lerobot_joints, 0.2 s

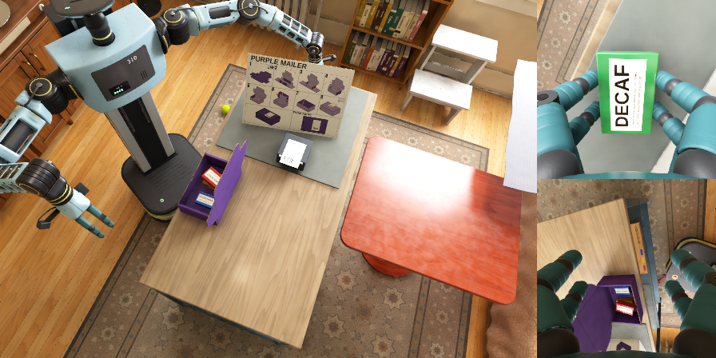R joints 80 66 -50 102 -94 107 17, 478 -350 1124, 25 6 -97, -93 -25 -26, 86, tips 19 -51 131, 19 51 131, -19 51 131, -19 -51 131. L joints 85 80 -122 47 -68 54 -67, 352 719 826, 9 16 -98, 86 -51 -1, 48, tips 19 33 130, 19 -32 131, -19 -32 131, -19 32 131. Torso joints 693. Base. Camera 1009 -223 2094, -29 31 -90, 66 75 5
{"right_j1.pos": 79.7, "right_j2.pos": 66.2, "right_j3.pos": -49.7, "right_j4.pos": 101.7, "right_j5.pos": -93.5, "right_j6.pos": 107.3, "right_j7.pos": 17.0, "right_grip.pos": 77, "right_thumb_x.pos": 18.6, "right_thumb_y.pos": -50.9, "right_thumb_z.pos": 130.9, "right_index_x.pos": 18.6, "right_index_y.pos": 51.0, "right_index_z.pos": 131.0, "right_middle_x.pos": -18.6, "right_middle_y.pos": 50.9, "right_middle_z.pos": 131.0, "right_ring_x.pos": -18.6, "right_ring_y.pos": -51.3, "right_ring_z.pos": 131.1, "left_j1.pos": 84.7, "left_j2.pos": 79.8, "left_j3.pos": -122.0, "left_j4.pos": 47.4, "left_j5.pos": -68.2, "left_j6.pos": 54.0, "left_j7.pos": -66.7, "left_grip.pos": 43, "left_thumb_x.pos": 18.8, "left_thumb_y.pos": 32.7, "left_thumb_z.pos": 130.1, "left_index_x.pos": 18.6, "left_index_y.pos": -31.7, "left_index_z.pos": 130.7, "left_middle_x.pos": -18.6, "left_middle_y.pos": -32.0, "left_middle_z.pos": 130.6, "left_ring_x.pos": -18.6, "left_ring_y.pos": 32.4, "left_ring_z.pos": 130.6, "t1.pos": 692.5, "forward.pos": 0.0, "left.pos": 0.0, "turn_left.pos": 0.0}

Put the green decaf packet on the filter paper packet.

{"right_j1.pos": 79.6, "right_j2.pos": 66.3, "right_j3.pos": -49.7, "right_j4.pos": 101.7, "right_j5.pos": -93.5, "right_j6.pos": 107.2, "right_j7.pos": 17.0, "right_grip.pos": 77, "right_thumb_x.pos": 18.6, "right_thumb_y.pos": -51.5, "right_thumb_z.pos": 130.5, "right_index_x.pos": 18.6, "right_index_y.pos": 51.5, "right_index_z.pos": 130.5, "right_middle_x.pos": -18.6, "right_middle_y.pos": 51.2, "right_middle_z.pos": 131.0, "right_ring_x.pos": -18.6, "right_ring_y.pos": -51.4, "right_ring_z.pos": 130.9, "left_j1.pos": 95.7, "left_j2.pos": 86.6, "left_j3.pos": -116.7, "left_j4.pos": 54.4, "left_j5.pos": -80.9, "left_j6.pos": 64.5, "left_j7.pos": -63.5, "left_grip.pos": 30, "left_thumb_x.pos": 18.8, "left_thumb_y.pos": 16.7, "left_thumb_z.pos": 126.8, "left_index_x.pos": 18.6, "left_index_y.pos": -6.8, "left_index_z.pos": 123.9, "left_middle_x.pos": -18.6, "left_middle_y.pos": -7.1, "left_middle_z.pos": 123.8, "left_ring_x.pos": -18.6, "left_ring_y.pos": 6.3, "left_ring_z.pos": 123.5, "t1.pos": 692.6, "forward.pos": 0.0, "left.pos": 0.0, "turn_left.pos": 0.0}
